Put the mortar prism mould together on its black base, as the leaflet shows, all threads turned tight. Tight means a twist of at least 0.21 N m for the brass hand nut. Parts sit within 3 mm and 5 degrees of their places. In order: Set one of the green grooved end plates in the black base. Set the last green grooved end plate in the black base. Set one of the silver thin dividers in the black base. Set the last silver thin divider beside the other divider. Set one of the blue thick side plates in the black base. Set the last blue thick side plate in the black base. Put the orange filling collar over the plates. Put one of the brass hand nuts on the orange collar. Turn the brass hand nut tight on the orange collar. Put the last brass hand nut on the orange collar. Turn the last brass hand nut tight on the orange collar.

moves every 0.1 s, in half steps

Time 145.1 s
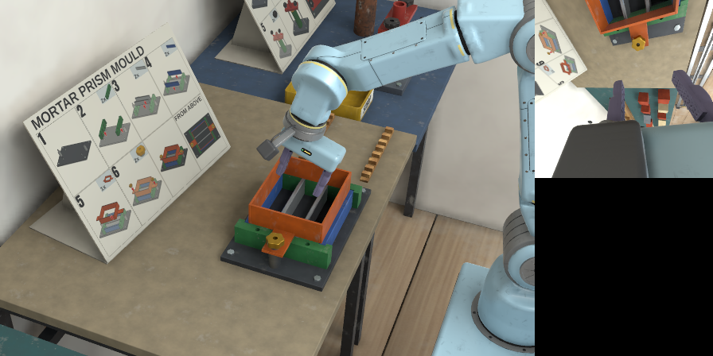C539 R511718526471596503586527456060e600640511

done
